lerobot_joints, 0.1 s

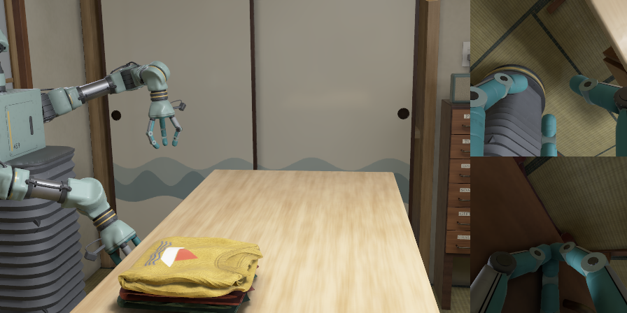R joints 76 55 -97 90 -140 55 97, 627 -368 722, 55 -1 -83, -41 87 -28, 0, tips 0 -4 145, 5 5 147, -5 5 146. L joints 110 43 -98 102 -114 109 13, 507 222 949, 9 -1 -100, 98 -17 9, 52, tips 0 34 146, 29 -17 147, -30 -17 147. Torso joints 246. Base. Camera 1127 -1636 1290, -19 96 -20, 98 19 -3
{"right_j1.pos": 76.3, "right_j2.pos": 55.3, "right_j3.pos": -97.0, "right_j4.pos": 90.3, "right_j5.pos": -140.3, "right_j6.pos": 55.3, "right_j7.pos": 96.6, "right_grip.pos": 0, "right_thumb_x.pos": 0.0, "right_thumb_y.pos": -3.6, "right_thumb_z.pos": 145.4, "right_index_x.pos": 5.5, "right_index_y.pos": 4.5, "right_index_z.pos": 147.1, "right_middle_x.pos": -4.8, "right_middle_y.pos": 5.4, "right_middle_z.pos": 145.6, "left_j1.pos": 109.9, "left_j2.pos": 43.1, "left_j3.pos": -97.9, "left_j4.pos": 101.8, "left_j5.pos": -113.8, "left_j6.pos": 109.0, "left_j7.pos": 13.3, "left_grip.pos": 36, "left_thumb_x.pos": 0.0, "left_thumb_y.pos": 33.6, "left_thumb_z.pos": 146.4, "left_index_x.pos": 29.3, "left_index_y.pos": -17.1, "left_index_z.pos": 147.0, "left_middle_x.pos": -29.5, "left_middle_y.pos": -16.8, "left_middle_z.pos": 146.6, "t1.pos": 245.7, "forward.pos": 0.0, "left.pos": 0.0, "turn_left.pos": 0.0}

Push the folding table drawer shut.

{"right_j1.pos": 76.3, "right_j2.pos": 54.9, "right_j3.pos": -96.9, "right_j4.pos": 89.5, "right_j5.pos": -140.0, "right_j6.pos": 54.9, "right_j7.pos": 96.2, "right_grip.pos": 22, "right_thumb_x.pos": 0.0, "right_thumb_y.pos": 17.2, "right_thumb_z.pos": 130.8, "right_index_x.pos": -24.5, "right_index_y.pos": -14.3, "right_index_z.pos": 121.0, "right_middle_x.pos": 21.2, "right_middle_y.pos": -12.5, "right_middle_z.pos": 122.6, "left_j1.pos": 109.9, "left_j2.pos": 43.1, "left_j3.pos": -97.9, "left_j4.pos": 101.8, "left_j5.pos": -113.8, "left_j6.pos": 109.0, "left_j7.pos": 13.3, "left_grip.pos": 37, "left_thumb_x.pos": 0.0, "left_thumb_y.pos": 33.9, "left_thumb_z.pos": 146.8, "left_index_x.pos": 29.4, "left_index_y.pos": -17.2, "left_index_z.pos": 147.0, "left_middle_x.pos": -29.5, "left_middle_y.pos": -17.4, "left_middle_z.pos": 146.8, "t1.pos": 245.7, "forward.pos": 0.1, "left.pos": 0.0, "turn_left.pos": 0.0}
